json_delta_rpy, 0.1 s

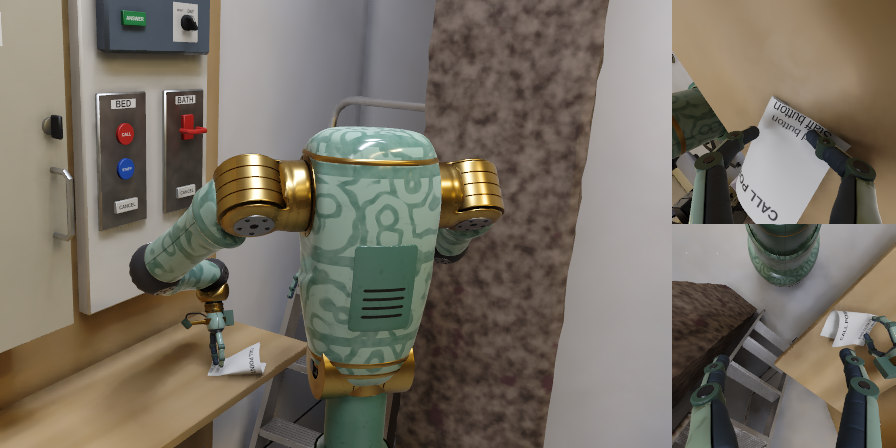R 316 -15 970, 0 0 -100, 0 100 0, 83, tips 0 -50 96, 0 49 97. L 353 165 819, -39 -4 -92, 91 10 -39, 36, tips 0 23 96, 0 -24 96. Camera -884 333 1445, 92 -29 -26, -29 -96 6

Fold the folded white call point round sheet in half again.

{"left": {"position": {"x": 0.3, "y": -1.5, "z": 0.5}, "rotation": {"roll": -0.4, "pitch": 1.3, "yaw": 3.5}, "grip": 0.51, "thumb": {"thumb_x": 0.0, "thumb_y": 1.1, "thumb_z": 0.3}}}
